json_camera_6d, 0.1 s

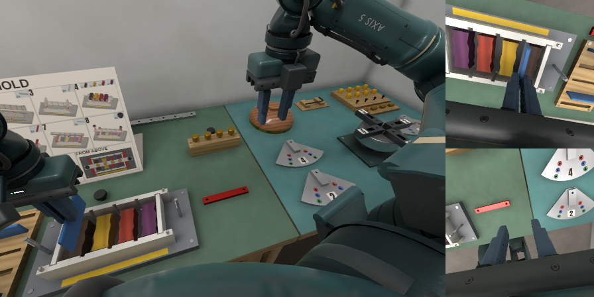R 102 -68 399, 1 72 69, 96 -21 20, 36. L -281 119 348, -1 72 69, -96 19 -21, 5. Base. Camera 465, 0 -72 -69
{"right": {"position": [0.102, -0.068, 0.399], "rotation": [-0.291, -0.663, 0.690, 0.957, -0.209, 0.202], "gripper": 0.036}, "left": {"position": [-0.281, 0.119, 0.348], "rotation": [0.277, 0.665, -0.693, -0.961, 0.186, -0.205], "gripper": 0.005}, "base": [0.000, 0.000, 0.000]}

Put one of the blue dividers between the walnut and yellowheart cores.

{"right": {"position": [0.102, -0.068, 0.399], "rotation": [-0.290, -0.663, 0.690, 0.957, -0.209, 0.202], "gripper": 0.036}, "left": {"position": [-0.279, 0.129, 0.358], "rotation": [0.292, 0.668, -0.685, -0.956, 0.200, -0.213], "gripper": 0.000}, "base": [0.000, 0.000, 0.000]}
